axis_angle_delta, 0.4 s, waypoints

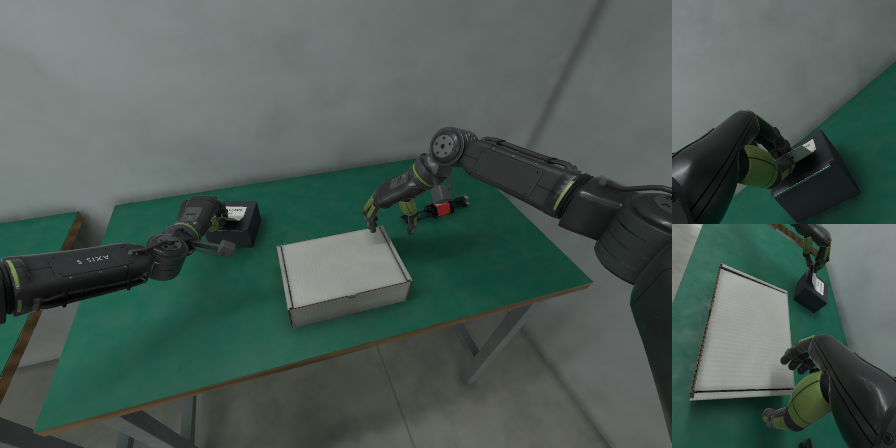R 587 -152 144, -2 -11 -99, 27 96 -11, 65, tips 15 7 124, 21 87 125, 4 87 126, -13 87 122, -28 89 109. L 667 246 114, 59 -7 -81, -80 7 -59, 0, tips 16 -42 123, 21 -54 125, 4 -54 124, -12 -51 121, -28 -53 109. Base. Head -3 44. Camera 107 -4 634, 71 -4 -70, -5 -100 0

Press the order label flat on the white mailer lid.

right position: 0.0 0.0 0.0; gripper: 6.5; thumb: 0.0 0.0 0.0; index: 0.0 0.0 0.0; middle: 0.0 0.0 0.0; ring: 0.0 0.0 0.0; little: 0.0 0.0 0.0
left position: 1.4 -0.2 4.0; thumb: 0.0 -0.7 -0.2; index: -0.1 0.5 -0.1; middle: 0.0 0.2 0.0; ring: 0.1 0.1 0.0; little: 0.0 0.1 0.0
base: 0.0 0.0 0.0
